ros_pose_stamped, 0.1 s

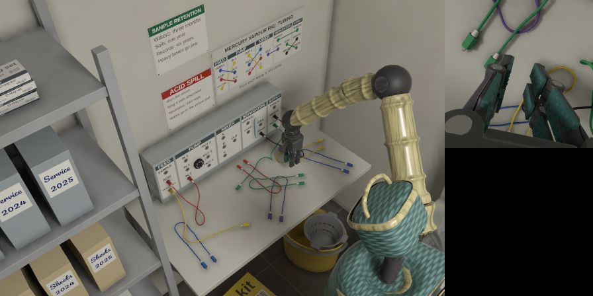R 713 -380 76, -1 -3 -100, 98 -18 0, 26. Base. Camera -166 687 1539, 56 -44 -71, -67 -74 -7
pose: {position: {x: 0.7133, y: -0.3799, z: 0.0761}, orientation: {x: 0.767, y: 0.642, z: -0.014, w: 0.011}}
gripper: {position: 0.0255}
base: {forward: 0.0000, left: 0.0000, turn_left: 0.000}

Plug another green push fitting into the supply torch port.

pose: {position: {x: 0.7003, y: -0.3726, z: 0.0687}, orientation: {x: 0.816, y: 0.578, z: -0.013, w: 0.006}}
base: {forward: 0.0001, left: 0.0000, turn_left: 0.000}
